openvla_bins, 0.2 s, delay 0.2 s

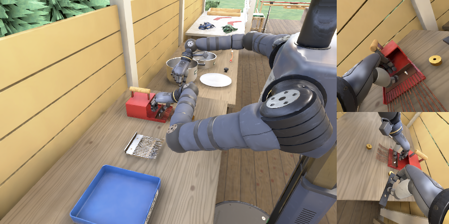R 76 -149 1169, 0 82 57, -59 46 -66, 4, tips 15 33 124, 16 59 126, 7 45 63, -10 43 56, -22 42 51. L -47 -16 1063, -31 69 65, 86 50 -12, 15, tips 15 -32 124, 21 -62 125, 4 -62 125, -12 -62 122, -28 -65 109. Base. Camera 628, 0 -82 -57

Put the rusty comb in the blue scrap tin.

128 128 128 128 128 128 0 128 128 128 128 128 128 128 128 128 128 128 128 128 128 128 128 128 128 128 128 128 39 128 128 128 128 128 128 128 128 128 128 128 128 128 128 128 128 128 128
